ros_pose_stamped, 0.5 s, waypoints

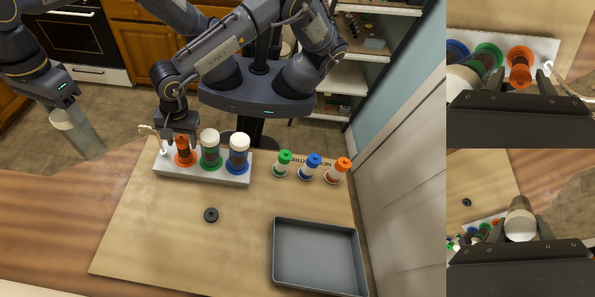R 557 -371 317, 0 0 -100, -22 -98 0, 56. L 436 -198 126, 0 0 -100, 1 -100 0, 61. Base. Camera 814 -12 660, -58 -9 -81, -17 98 1
right_pose: {position: {x: 0.5574, y: -0.3709, z: 0.3165}, orientation: {x: -0.994, y: 0.109, z: 0.002, w: 0.002}}
right_gripper: {position: 0.0564}
left_pose: {position: {x: 0.4359, y: -0.1981, z: 0.1262}, orientation: {x: 1.000, y: 0.007, z: 0.002, w: 0.000}}
left_gripper: {position: 0.0608}
base: {forward: 0.0000, left: 0.0000, turn_left: 0.000}

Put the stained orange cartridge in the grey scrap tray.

right_pose: {position: {x: 0.5576, y: -0.3709, z: 0.3167}, orientation: {x: -0.994, y: 0.109, z: 0.002, w: 0.002}}
right_gripper: {position: 0.0464}
left_pose: {position: {x: 0.4359, y: -0.1980, z: 0.1259}, orientation: {x: 1.000, y: 0.008, z: -0.003, w: 0.000}}
left_gripper: {position: 0.0068}
